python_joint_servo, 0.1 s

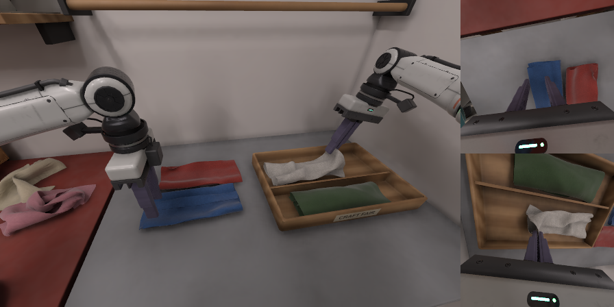R joints 100 28 -102 28 115 -93 -9, 633 -325 69, 2 25 -97, -17 95 24, 3. L joints 96 43 -84 108 97 -98 -15, 427 178 62, -1 0 -100, 99 15 -1, 41. Torso joints 207. Base. Camera 157 0 410, 80 0 -60, 0 -100 0
right.servo_j([1.738, 0.484, -1.775, 0.486, 2.005, -1.627, -0.164])
right.gripper.move(0.003)
left.servo_j([1.671, 0.755, -1.470, 1.889, 1.698, -1.714, -0.269])
left.gripper.move(0.041)
torso.move(0.207)
base.move(0.000, 0.000, 0.000)

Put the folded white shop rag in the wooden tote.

right.servo_j([1.761, 0.500, -1.764, 0.495, 2.006, -1.671, -0.157])
right.gripper.move(0.004)
